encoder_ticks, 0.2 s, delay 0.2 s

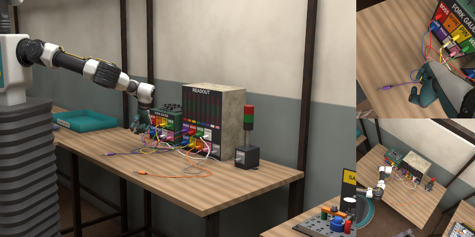R joints -19 77 102 86 -67 16, 299 -465 950, -52 27 -81, 84 2 -54, 12, tips 17 28 107, 17 66 108, 6 43 74, -10 41 66, -21 39 60. Torso joints 457. Base. Camera -1398 -1387 1435, 91 37 -21, 37 -93 0
1833,2919,3208,3022,1287,2229,12,17,28,107,17,66,108,6,43,74,-10,41,66,-21,39,60,457,0,0,2048

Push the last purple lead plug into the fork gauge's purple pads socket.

1782,2945,3165,3250,1340,1810,12,17,28,106,17,66,108,6,43,74,-10,41,66,-21,39,60,457,0,0,2048
